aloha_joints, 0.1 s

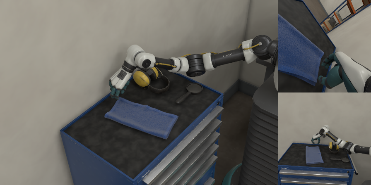R joints 49 52 67 42 -80 -28, 528 -651 68, 1 -26 -97, 100 5 -1, 31, tips 15 23 124, 24 70 125, 6 70 125, -10 40 66, -22 39 59. Torso joints 327. Camera 1524 428 1345, -55 -52 -66, -65 75 -5
[0.857, 0.904, 1.166, 0.725, -1.404, -0.497, 0.33, 0.015, 0.023, 0.124, 0.024, 0.070, 0.125, 0.006, 0.070, 0.125, -0.010, 0.040, 0.066, -0.022, 0.039, 0.059, 0.327]

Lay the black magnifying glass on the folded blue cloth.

[0.854, 0.900, 1.160, 0.724, -1.399, -0.499, 0.33, 0.015, 0.024, 0.124, 0.024, 0.070, 0.125, 0.006, 0.070, 0.125, -0.010, 0.040, 0.066, -0.021, 0.039, 0.059, 0.343]
